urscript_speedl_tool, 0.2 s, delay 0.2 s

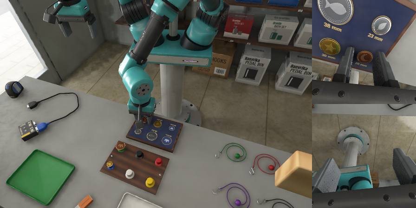R -287 325 656, 0 100 0, -98 0 19, 94. L -80 612 482, 1 100 0, -98 0 20, 36. Camera 641, -4 74 67, 100 5 0

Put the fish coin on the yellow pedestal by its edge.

speedl(in_tool([0.000, 0.000, 0.000, 0.00, 0.00, 0.00]), a=5) # right
rq_move(0) # right
speedl(in_tool([0.133, -0.086, -0.011, 0.00, 0.00, 0.00]), a=5) # left
rq_move(113) # left
